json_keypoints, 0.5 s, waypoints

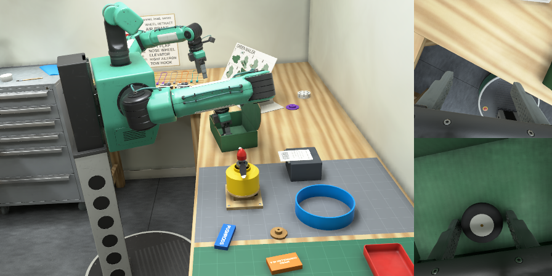R 460 9 18, 13 -2 -99, -12 -99 1, 65. L 463 346 211, 14 1 -99, 0 -100 -1, 84. Base. Camera -66 -1524 809, 24 86 -44, 95 -31 -7
{"right": {"points": [444.0, 11.6, 137.2, 465.1, 51.5, 18.0, 454.8, -33.3, 18.5]}, "left": {"points": [446.4, 345.1, 329.4, 463.4, 294.1, 210.2, 463.1, 397.9, 211.0]}, "base": [0.0, 0.0, 0.000]}

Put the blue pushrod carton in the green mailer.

{"right": {"points": [446.1, 1.9, 217.9, 467.1, 41.8, 98.7, 457.1, -43.1, 99.2]}, "left": {"points": [446.6, 345.1, 329.3, 463.6, 294.2, 210.1, 463.2, 398.0, 210.9]}, "base": [0.1, 0.0, 0.000]}
